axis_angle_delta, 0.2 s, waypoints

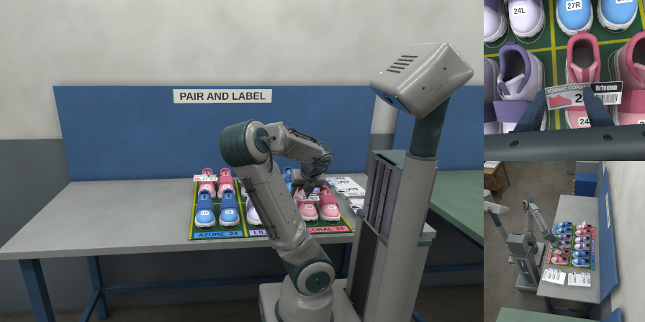R -9 -343 93, 6 -51 -86, -100 -1 -7, 48. Base. Camera 304 646 585, -9 -94 -34, -100 9 1

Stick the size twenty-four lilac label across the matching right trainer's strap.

position: 0.2 0.0 0.0; rotation: -0.26 0.48 -0.84 0.1
base: 0.0 0.0 0.0
